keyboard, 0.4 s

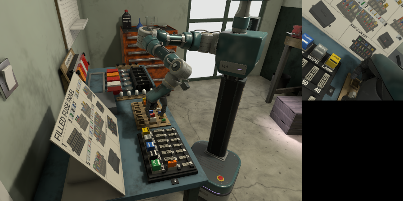R 18 467 675, -1 100 -1, -97 -2 -23, 24, tips 15 20 124, 15 73 125, 7 43 74, -10 40 66, -22 39 60. Camera 556, 0 51 86, 100 0 0

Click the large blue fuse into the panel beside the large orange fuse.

> a17 f5 w78
